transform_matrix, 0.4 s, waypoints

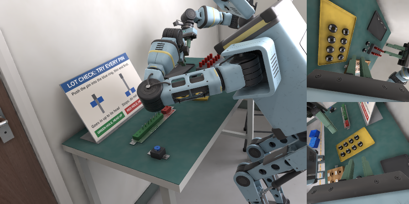R 517 -128 182, -13 62 -77, 98 -4 -20, 24. L 441 34 177, 16 -61 -77, 20 -75 63, 12. Base. Camera -161 1093 575, 56 -71 -44, -82 -55 -16
right matrix: 0.154 0.980 -0.128 0.517 0.783 -0.042 0.621 -0.128 0.603 -0.196 -0.774 0.182; gripper: 0.024
left matrix: 0.966 0.202 0.162 0.441 0.259 -0.747 -0.613 0.034 -0.002 0.634 -0.773 0.177; gripper: 0.012
base: 0.000 0.000 0.000

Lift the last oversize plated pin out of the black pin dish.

right matrix: 0.619 0.785 -0.020 0.594 0.727 -0.563 0.393 -0.205 0.297 -0.258 -0.919 0.149; gripper: 0.033
left matrix: 0.966 0.202 0.162 0.442 0.259 -0.747 -0.613 0.034 -0.002 0.634 -0.774 0.176
